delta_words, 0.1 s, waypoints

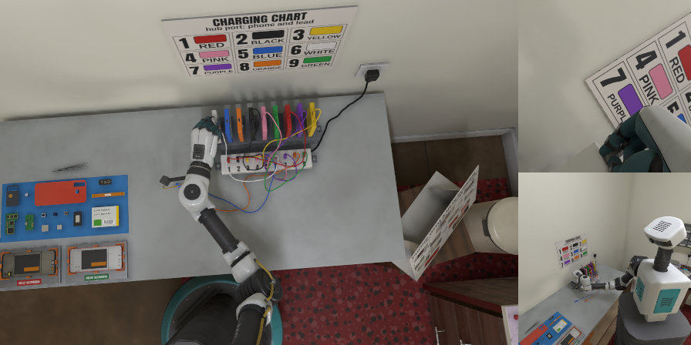R -146 1113 323, 34 68 65, -12 -65 75, 0, tips 5 59 113, 15 72 127, 6 47 62, -10 43 56, -22 42 51. Base. Camera 2091, -1 99 17, 100 1 0

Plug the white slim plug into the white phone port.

R right 4 down 18 near 1 tipnear 2 open 1t500498500i500500500m500499500r500500500l500500500 B500500500
